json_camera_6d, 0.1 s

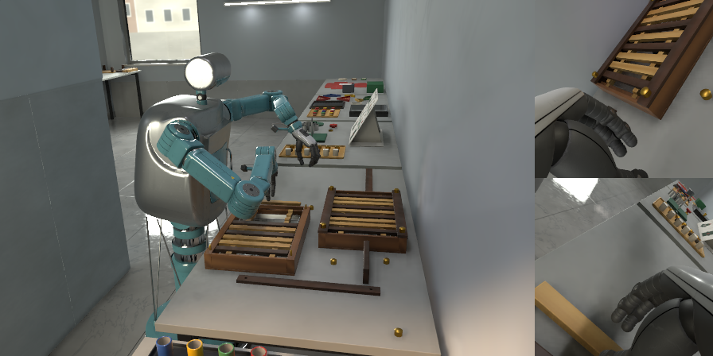R 9 69 1800, 3 94 33, 20 -33 92, 31, tips 15 24 124, 24 70 125, 7 70 125. L 159 -62 1846, 3 94 33, -85 -15 51, 25, tips 15 -26 124, 23 -67 125, 6 -67 125. Base. Camera 686, -4 -94 -33
{"right": {"position": [0.009, 0.069, 1.800], "rotation": [-0.978, -0.037, 0.204, 0.205, -0.329, 0.922], "gripper": 0.031, "thumb": [0.015, 0.024, 0.124], "index": [0.024, 0.070, 0.125], "middle": [0.007, 0.070, 0.125]}, "left": {"position": [0.159, -0.062, 1.846], "rotation": [-0.533, 0.293, -0.794, -0.845, -0.147, 0.514], "gripper": 0.025, "thumb": [0.015, -0.026, 0.124], "index": [0.023, -0.067, 0.125], "middle": [0.006, -0.067, 0.125]}, "base": [0.000, 0.000, 0.000]}

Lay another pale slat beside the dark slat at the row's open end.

{"right": {"position": [0.009, 0.072, 1.800], "rotation": [-0.977, -0.038, 0.208, 0.209, -0.329, 0.921], "gripper": 0.031, "thumb": [0.015, 0.024, 0.124], "index": [0.024, 0.070, 0.125], "middle": [0.007, 0.070, 0.125]}, "left": {"position": [0.159, -0.062, 1.845], "rotation": [-0.533, 0.293, -0.793, -0.845, -0.147, 0.514], "gripper": 0.026, "thumb": [0.015, -0.026, 0.124], "index": [0.023, -0.067, 0.125], "middle": [0.006, -0.067, 0.125]}, "base": [0.000, 0.000, 0.000]}
